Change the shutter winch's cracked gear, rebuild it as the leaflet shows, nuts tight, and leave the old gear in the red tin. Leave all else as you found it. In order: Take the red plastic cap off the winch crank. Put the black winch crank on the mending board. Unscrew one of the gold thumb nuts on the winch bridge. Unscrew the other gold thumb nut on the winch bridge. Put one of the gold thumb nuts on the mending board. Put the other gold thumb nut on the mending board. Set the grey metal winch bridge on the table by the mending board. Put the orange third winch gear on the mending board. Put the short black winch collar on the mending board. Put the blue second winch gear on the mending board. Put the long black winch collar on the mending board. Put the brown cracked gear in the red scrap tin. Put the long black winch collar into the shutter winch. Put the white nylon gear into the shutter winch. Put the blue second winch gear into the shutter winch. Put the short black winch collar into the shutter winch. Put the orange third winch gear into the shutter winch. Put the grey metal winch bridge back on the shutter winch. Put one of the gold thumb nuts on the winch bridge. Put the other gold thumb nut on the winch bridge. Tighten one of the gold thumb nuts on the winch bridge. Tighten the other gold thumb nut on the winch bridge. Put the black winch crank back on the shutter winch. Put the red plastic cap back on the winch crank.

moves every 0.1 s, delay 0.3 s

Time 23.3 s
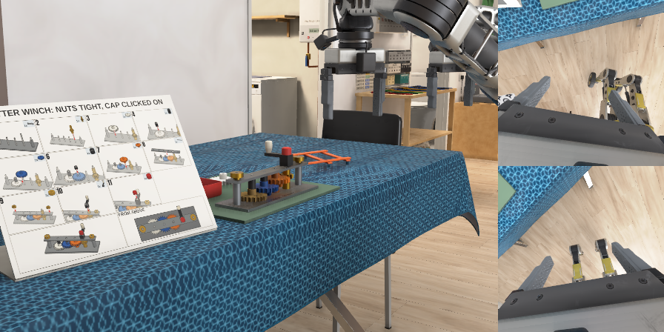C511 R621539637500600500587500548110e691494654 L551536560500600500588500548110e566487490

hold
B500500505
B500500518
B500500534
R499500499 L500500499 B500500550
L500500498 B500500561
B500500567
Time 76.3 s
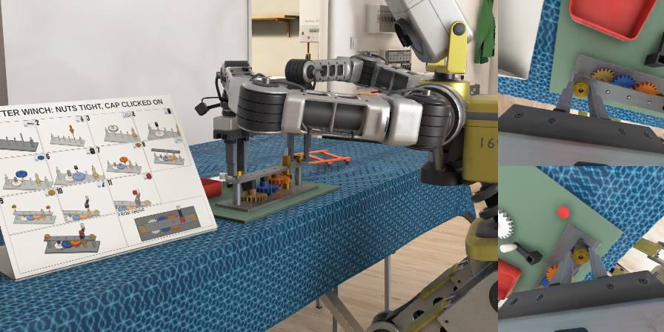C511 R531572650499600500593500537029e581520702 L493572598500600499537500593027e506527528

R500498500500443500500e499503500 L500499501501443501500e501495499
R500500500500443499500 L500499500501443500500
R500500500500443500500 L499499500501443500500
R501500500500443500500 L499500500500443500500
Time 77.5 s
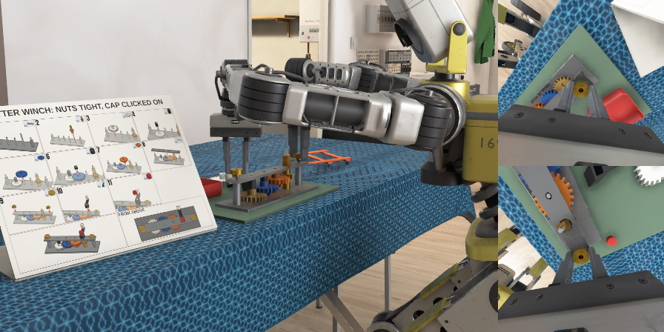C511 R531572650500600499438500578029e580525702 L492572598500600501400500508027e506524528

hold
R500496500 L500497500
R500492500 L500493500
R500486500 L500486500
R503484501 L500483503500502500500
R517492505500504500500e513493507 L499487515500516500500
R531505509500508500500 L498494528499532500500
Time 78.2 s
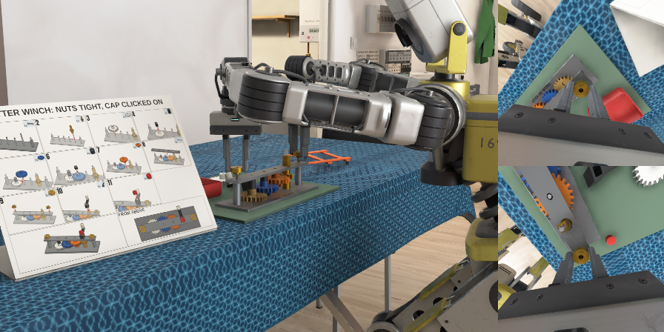C511 R531569650500600499438501578029e580524702 L492569598500600501400500508027e506523528

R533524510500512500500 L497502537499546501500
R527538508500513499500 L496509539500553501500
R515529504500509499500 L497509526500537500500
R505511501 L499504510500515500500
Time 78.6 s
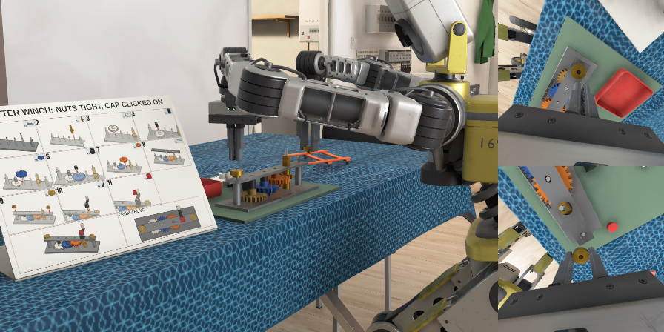C511 R541571653499600500446500584029e588524707 L492565608500600500412500548000e505522539

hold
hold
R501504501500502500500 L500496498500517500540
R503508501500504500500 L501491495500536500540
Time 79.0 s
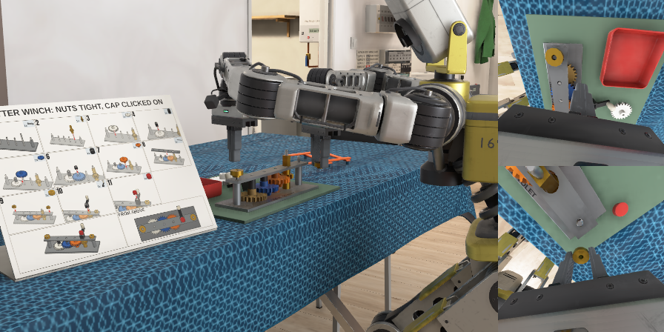C511 R545578654500600500453500588029e591528709 L491568615500600500433500574000e505524546

R503517501500505500500 L502489488500549500540
R501523501500504500500 L502490481500556500510
R501522500500502500500 L502494477500559499500e500500478
R501516500 L502497476500560499500e500501478
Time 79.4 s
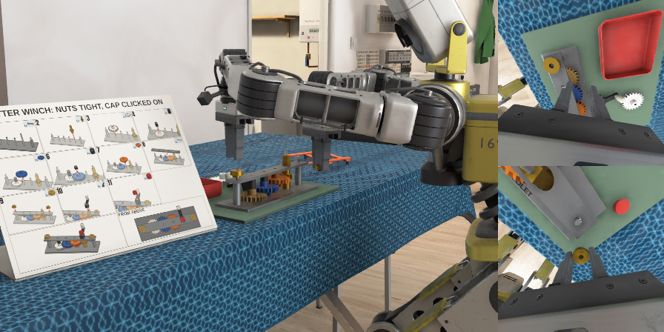C511 R545582654500600500458500591029e591530710 L491565613500600500471500596040e505524544

R500510500 L502499477500560500500e501502477
R499506500 L502501479500559500500
L502503485500552500500
L501503491500543500500
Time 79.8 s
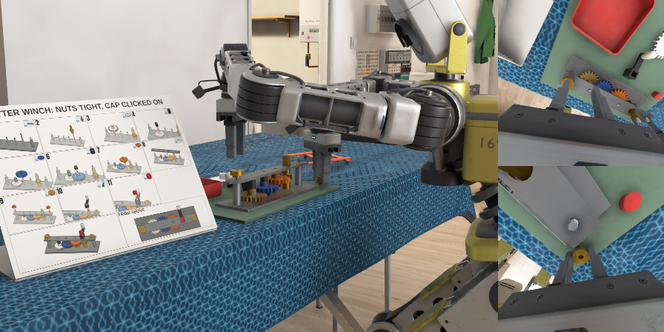C511 R546589654500600500459500591029e591533710 L492563603500600500555500583040e505524534

L500502496499526500500
hold
L500500500500501500500
hold
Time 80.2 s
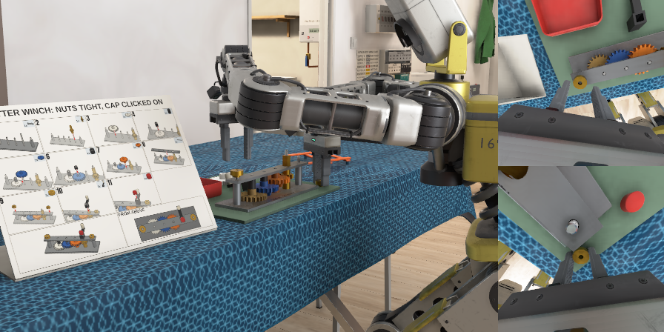C511 R546590654500600500459500591029e591533710 L493564598500600500593500536040e506527530

R500501500500500500512 L500502500
L500509500
L500516500
L500517500
